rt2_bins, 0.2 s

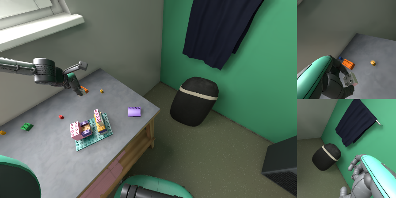R 380 -298 355, 1 0 -100, 100 0 1, 28, tips 16 17 107, 16 76 108, 7 43 74, -10 40 66, -22 40 59. L 468 441 106, 0 1 -100, -78 -63 0, 15, tips 16 -26 124, 16 -68 125, 6 -45 63, -10 -43 56, -22 -41 51. Base. Head 12 40. Camera 175 18 508, 59 16 -79, 20 -98 -5

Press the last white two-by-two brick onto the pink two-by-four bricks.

0 128 128 128 128 128 128 181 128 128 128 128 128 128 128 128 128 128 128 128 128 128 128 139 106 135 129 128 99 255 128 128 128 128 128 128 128 128 128 128 128 128 128 128 128 128 128 128 128 128
